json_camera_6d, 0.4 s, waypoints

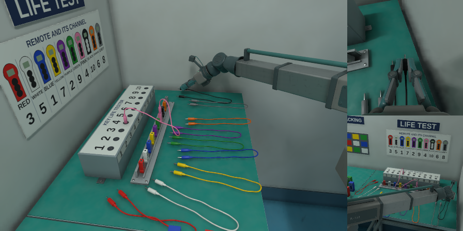R 53 -143 1149, -71 38 59, 37 -51 78, 10. Base. Camera 538, -4 -85 -53
{"arm": {"position": [0.053, -0.143, 1.149], "rotation": [-0.598, -0.772, -0.218, 0.371, -0.506, 0.779], "gripper": 0.010}, "base": [0.000, 0.000, 0.000]}

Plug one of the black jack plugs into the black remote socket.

{"arm": {"position": [0.030, -0.224, 1.071], "rotation": [-0.901, -0.434, -0.031, 0.229, -0.534, 0.814], "gripper": 0.000}, "base": [0.000, 0.000, 0.000]}
